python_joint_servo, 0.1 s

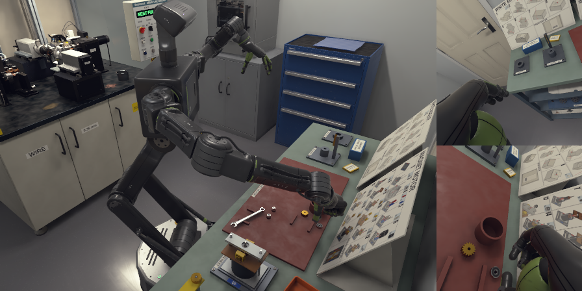R joints 92 51 -114 64 133 -45 -56, 590 -332 52, -1 0 -100, 66 75 -1, 10, tips 17 28 106, 18 63 107, 7 43 74, -10 40 65, -21 39 59. L joints 82 83 -39 137 91 -98 52, 334 303 306, 0 0 -100, -100 0 0, 96, tips 15 12 123, 21 -106 124, 4 -106 125, -13 -107 122, -28 -104 102. Torso joints 437. Base. Camera 376 -1083 775, -13 84 -53, 99 15 -1
right.servo_j([1.600, 0.883, -1.987, 1.109, 2.324, -0.780, -0.972])
right.gripper.move(0.010)
right.move_thumb(0.017, 0.028, 0.106)
right.move_index(0.018, 0.063, 0.107)
right.move_middle(0.007, 0.043, 0.074)
right.move_ring(-0.010, 0.040, 0.065)
right.move_little(-0.021, 0.039, 0.059)
left.servo_j([1.431, 1.446, -0.688, 2.387, 1.583, -1.705, 0.902])
left.gripper.move(0.096)
left.move_thumb(0.015, 0.012, 0.123)
left.move_index(0.021, -0.106, 0.124)
left.move_middle(0.004, -0.106, 0.125)
left.move_ring(-0.013, -0.107, 0.122)
left.move_little(-0.028, -0.104, 0.102)
torso.move(0.437)
base.move(0.000, 0.000, 0.000)

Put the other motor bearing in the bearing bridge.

right.servo_j([1.598, 0.884, -1.986, 1.110, 2.323, -0.776, -0.975])
right.gripper.move(0.012)
right.move_thumb(0.017, 0.028, 0.107)
right.move_index(0.017, 0.066, 0.108)
right.move_ring(-0.010, 0.041, 0.066)
right.move_little(-0.021, 0.039, 0.060)
left.servo_j([1.430, 1.445, -0.689, 2.386, 1.582, -1.704, 0.901])
